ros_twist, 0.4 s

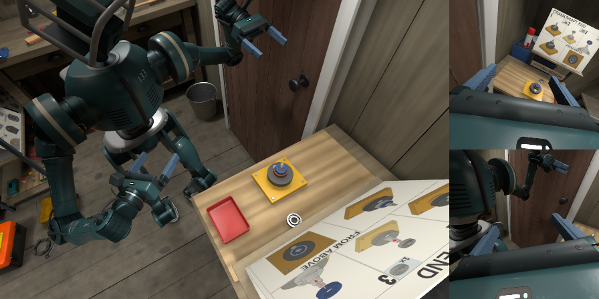R 339 -67 249, -44 89 -7, 85 44 30, 110. L 357 395 371, 96 -4 -29, -1 -99 11, 110. Base. Camera 768 -161 792, -46 36 -81, 70 71 -8

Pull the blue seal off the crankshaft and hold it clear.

right_twist: {linear: {x: 0.000, y: 0.000, z: 0.000}, angular: {x: 0.00, y: 0.00, z: 0.00}}
right_gripper: {position: 0.110}
left_twist: {linear: {x: 0.000, y: 0.000, z: 0.000}, angular: {x: 0.00, y: 0.00, z: 0.00}}
left_gripper: {position: 0.110}
cmd_vel: {linear: {x: 0.111, y: -0.082}, angular: {z: 0.471}}
